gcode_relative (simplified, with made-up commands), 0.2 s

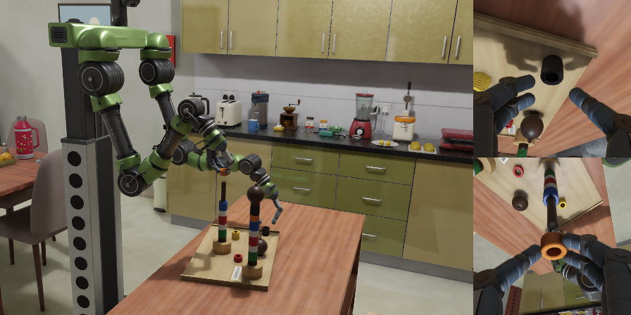R 519 -180 1128, 20 34 -92, -87 50 0, 23, tips 0 -20 145, 12 20 146, -12 20 147. L 646 15 874, 10 -38 -92, 97 26 0, 38, tips 0 28 145, 12 -27 146, -12 -27 146. Camera 922 -1560 1547, -24 94 -25, 97 26 3

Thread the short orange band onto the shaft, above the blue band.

T1 G91 G1 X-0.4 Y1.2 Z-10.1 A0.0 B0.0 C0.0 S7.8
T2 G91 G1 X0.0 Y0.0 Z0.0 A0.0 B0.0 C0.0 S38.6
